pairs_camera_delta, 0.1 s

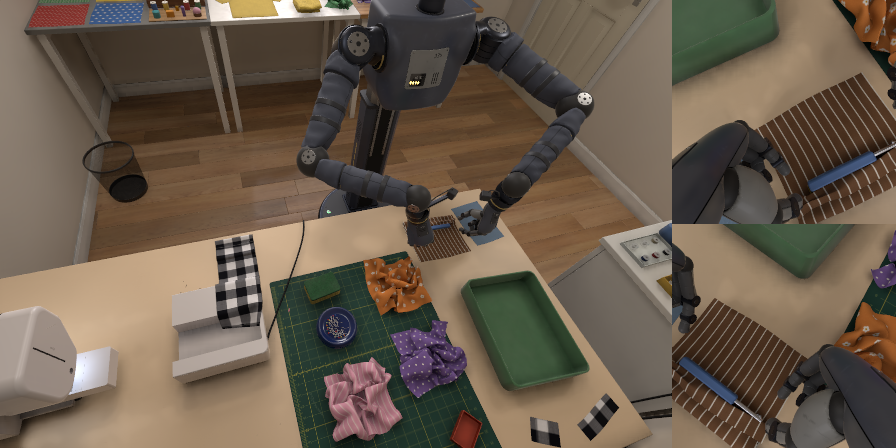R 269 26 1070, 3 0 100, 33 94 -1, 12, tips 15 28 124, 15 66 125, 6 44 74, -10 41 65, -21 39 60. L 424 0 1113, -46 3 89, -13 -99 -4, 11, tips 15 -28 124, 15 -66 125, 7 -43 74, -10 -41 66, -21 -39 60. Base. Camera 1677, 8 -58 -81

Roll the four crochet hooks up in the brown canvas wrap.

R: position x=-13 y=+0 z=-8 rotation rx=-4.5 ry=-2.1 rz=-6.3 grip=-1 thumb thumb_x=+0 thumb_y=+0 thumb_z=+0 index index_x=+0 index_y=+0 index_z=+0 middle middle_x=+0 middle_y=+0 middle_z=+0 ring ring_x=+0 ring_y=+0 ring_z=+0 little little_x=+1 little_y=+1 little_z=-1 | L: position x=-2 y=-3 z=-3 rotation rx=-3.4 ry=+1.9 rz=-1.1 grip=+1 thumb thumb_x=+0 thumb_y=+0 thumb_z=+0 index index_x=+0 index_y=+0 index_z=+0 middle middle_x=+0 middle_y=+0 middle_z=+0 ring ring_x=+0 ring_y=+0 ring_z=+0 little little_x=+0 little_y=+0 little_z=+0 | base forward=+0 left=+0 turn_left=+0.0
